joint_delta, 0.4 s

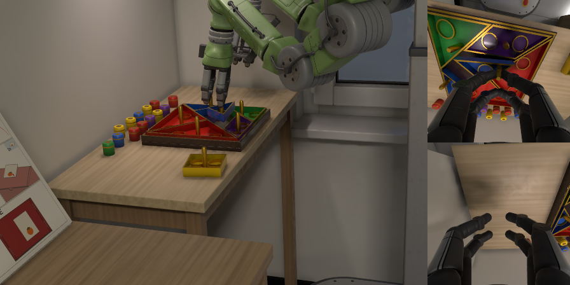R joints 24 -27 72 76 127 145 11, 444 -336 854, 17 0 -98, 0 100 0, 24, tips 18 -20 146, 18 20 146, -18 20 146, -18 -20 146. L joints -36 -24 67 75 117 143 75, 416 -9 833, 17 2 -99, -15 99 -1, 4, tips 19 10 146, 18 -11 147, -18 -5 145, -18 5 145. Torso joints 635. Base. Camera -202 1566 1340, 35 -87 -34, -94 -35 -6

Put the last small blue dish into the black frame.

R500500500500500500500501t500500500i500500500m500500500r500500500 L504493502505504496486496t500478488i500532480m500528482r500472482 B500500500
